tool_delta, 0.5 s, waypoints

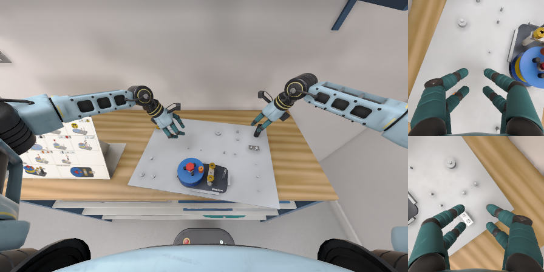R 249 443 421, -21 96 20, 71 0 70, 37, tips 19 -27 131, 19 27 131, -19 27 131, -19 -27 131. L -114 471 401, 46 88 4, 13 -2 -99, 26, tips 18 21 131, 19 -21 131, -19 -20 131, -19 20 131. Base. Head 0 52. Camera 587, 0 78 62, 100 0 0

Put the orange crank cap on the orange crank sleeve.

R500500500500500500501t500500500i500500500m500501501r500500500 L446436534507494488501i500500500m500500500r500500500 B500500500
